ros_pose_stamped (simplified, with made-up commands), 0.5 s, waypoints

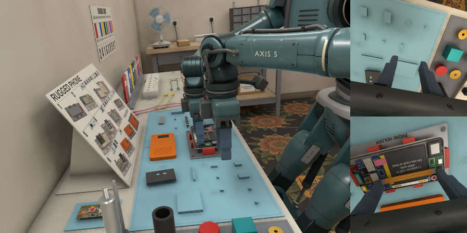R 431 15 46, 0 1 -100, 0 100 1, 98. L 401 284 124, 0 0 -100, 0 100 0, 40. Base. Camera 497 817 408, 0 -94 -35, -100 3 -9
right_pose: {position: {x: 0.4305, y: 0.0147, z: 0.0461}, orientation: {x: 0.002, y: -1.000, z: -0.003, w: 0.001}}
right_gripper: {position: 0.0982}
left_pose: {position: {x: 0.4008, y: 0.2842, z: 0.1242}, orientation: {x: 0.002, y: 1.000, z: 0.002, w: 0.002}}
left_gripper: {position: 0.0401}
base: {forward: 0.0000, left: 0.0000, turn_left: 0.000}

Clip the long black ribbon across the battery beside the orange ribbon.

right_pose: {position: {x: 0.4305, y: 0.0144, z: 0.0476}, orientation: {x: -0.001, y: -1.000, z: -0.002, w: 0.001}}
right_gripper: {position: 0.1022}
left_pose: {position: {x: 0.4010, y: 0.2842, z: 0.1240}, orientation: {x: 0.002, y: 1.000, z: 0.002, w: 0.002}}
base: {forward: -0.0002, left: 0.0000, turn_left: 0.000}
